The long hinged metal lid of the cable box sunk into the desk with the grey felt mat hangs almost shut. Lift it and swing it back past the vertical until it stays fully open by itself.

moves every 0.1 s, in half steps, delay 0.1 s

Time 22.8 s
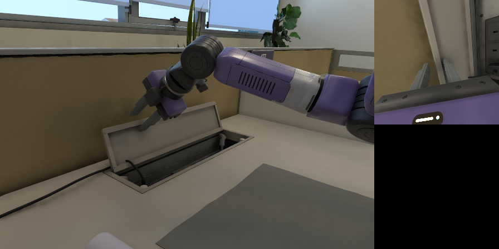C517 R471555436444568547552573456036e585525370

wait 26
R519470484
R545442462e549488478
R549440459e552482477
R535446470e538484484
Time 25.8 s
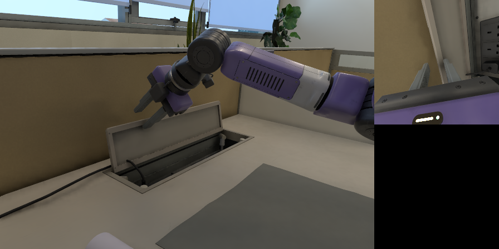C517 R475551433444568547552573457036e590524368

R519476482e520494490
hold
hold
hold
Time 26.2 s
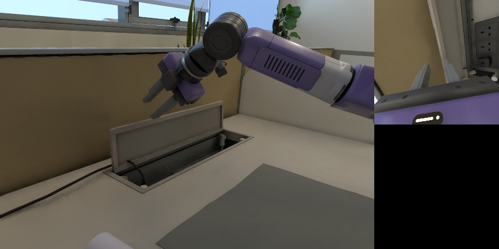C517 R480544429443567548551574457035e595522366

R498520500
R495540503
R486544511
R477534519e481512506
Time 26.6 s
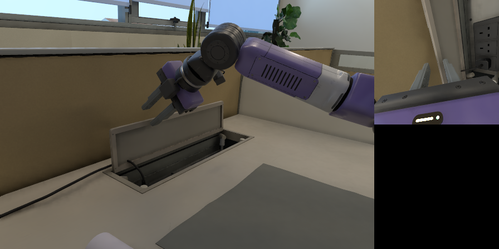C517 R479550429443567548551574457035e594525365

R470522523e475502517
R470508524e474498522
R480500514
hold
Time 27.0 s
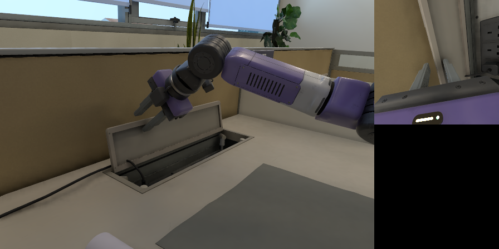C517 R473554434443567547551574457036e589526368

R498496500
hold
R502494498
R517476484
R535456470
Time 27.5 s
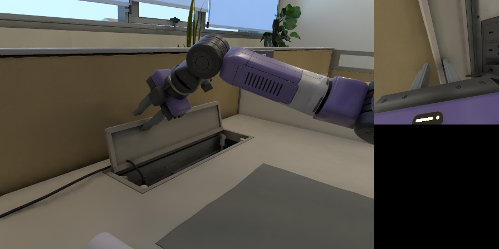C517 R474554434443567547552574457035e588526368

R545444462e547480480
R547444460e547476482
R529464474e532486487
R508488490e509496496
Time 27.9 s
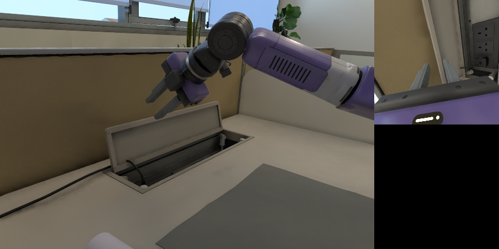C517 R483543426443567548551575457035e597522364

R500498498e502498500
hold
R498500500
R487516509
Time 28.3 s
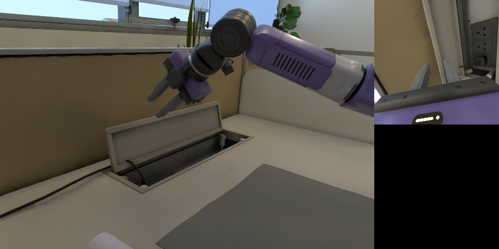C517 R483542426443567548551574457035e598522364

R475534519
R465548530
R460554533e462520514
R463548528e466516513
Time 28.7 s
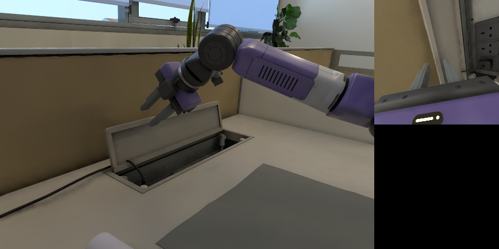C517 R477551431443567547551574457035e593525365

R475534517e477512507
R516514487e514512479
R554502454e551512449
R571504440e565514429
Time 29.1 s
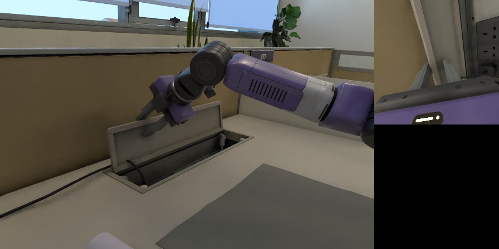C517 R477557432443567548551574457035e590528365

R573516438e565514419
R570538441e558516415
R557546449e547512423
R524524479
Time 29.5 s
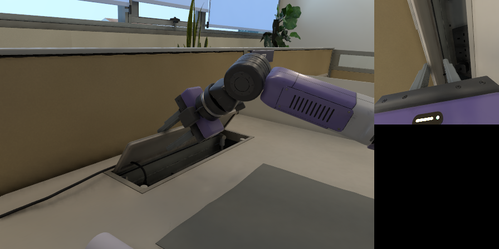C517 R492563419443566548551575458036e603531348

R487490509
R465462528
R453448538
R442450547e453478579
